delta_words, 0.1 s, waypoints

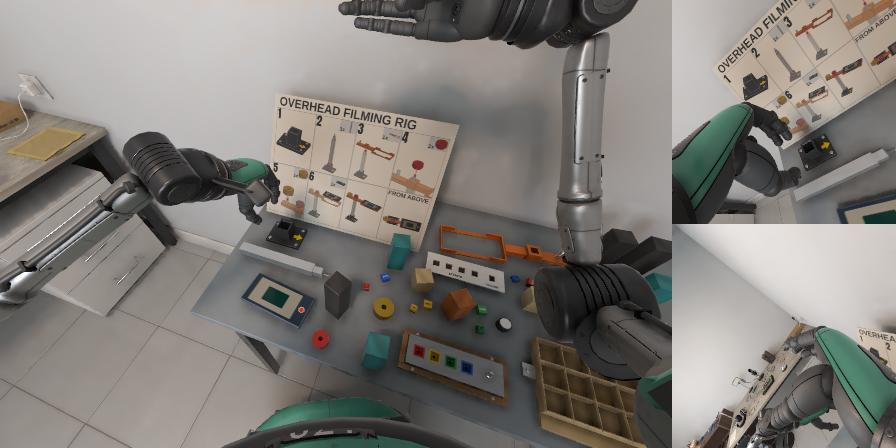R 39 61 360, -91 -1 -42, -42 1 91, 96, tips 15 -12 123, 21 106 124, 4 106 125, -13 107 122, -28 104 102. L -134 376 346, 3 99 9, -32 10 -94, 37, tips 15 -21 124, 24 -72 125, 6 -73 125, -10 -40 66, -21 -39 60. Base. Head -5 46. Camera 564, 1 78 63, 100 -1 0

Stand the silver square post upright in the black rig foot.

R near 1 tipaway 0 L right 10 down 65 near 8 tipaway 1 ccw 1 tipright 1 open 1t500501500i500500500m500500500r500500500l500500500 B500500500 E501499
